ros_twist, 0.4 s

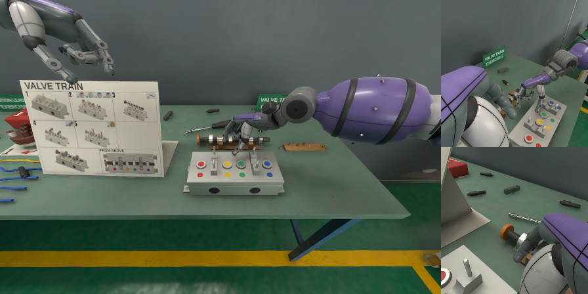R 540 -31 103, -23 47 -85, 90 43 -1, 33, tips 15 14 124, 15 80 125, 6 43 74, -10 41 66. L 461 223 341, -41 -49 -77, -77 64 0, 25, tips 15 -19 125, 15 -75 125, 6 -43 74, -10 -40 66. Base. Head 0 42. Camera 188 0 414, 74 0 -67, 0 -100 0

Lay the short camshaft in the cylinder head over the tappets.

right_twist: {linear: {x: 0.102, y: -0.014, z: -0.015}, angular: {x: -0.73, y: -0.28, z: -0.64}}
right_gripper: {position: 0.033}
right_thumb: {thumb_x: 0.000, thumb_y: 0.000, thumb_z: 0.000}
right_index: {index_x: -0.001, index_y: -0.003, index_z: 0.000}
right_middle: {middle_x: 0.000, middle_y: 0.000, middle_z: 0.000}
right_ring: {ring_x: 0.000, ring_y: 0.000, ring_z: 0.000}
left_twist: {linear: {x: 0.000, y: 0.000, z: 0.000}, angular: {x: 0.00, y: 0.00, z: 0.00}}
left_gripper: {position: 0.025}
left_thumb: {thumb_x: 0.000, thumb_y: 0.000, thumb_z: 0.000}
left_index: {index_x: 0.000, index_y: 0.000, index_z: 0.000}
left_middle: {middle_x: 0.000, middle_y: 0.000, middle_z: 0.000}
left_ring: {ring_x: 0.000, ring_y: 0.000, ring_z: 0.000}
cmd_vel: {linear: {x: 0.000, y: 0.000}, angular: {z: 0.000}}
head: {pan: 0.00, tilt: 0.00}
